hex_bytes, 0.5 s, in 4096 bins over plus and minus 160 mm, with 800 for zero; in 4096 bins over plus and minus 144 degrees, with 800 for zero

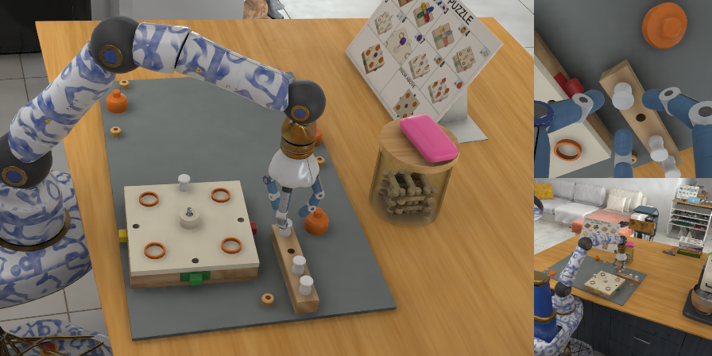R 133 1057 1168, 0 100 0, 68 0 -73, 41, tips 0 -29 146, 25 14 146, -25 15 146. Base. Camera 1152, 6 64 77, 100 -9 0

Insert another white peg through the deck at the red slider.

80280A86E8017FF7F9BE98008358017CB7E78028237EE7FF800800800
